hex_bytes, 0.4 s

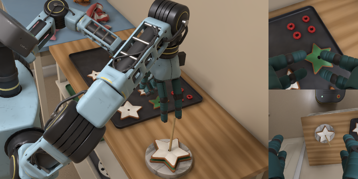R 84 542 672, 0 100 0, -37 0 93, 112, tips 19 -66 131, 19 66 131, -19 66 131, -19 -66 131. L 129 851 1107, 63 78 -1, 2 -2 -100, 20, tips 19 18 109, 19 -18 108, -19 -19 109, -19 19 108. Base. Camera 912, 2 61 79, 100 -4 0

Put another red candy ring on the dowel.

80080080080080080000080080080080080080080080080080080080085C3808F38976CD765CE6800800800800800800800800800800800800800800800
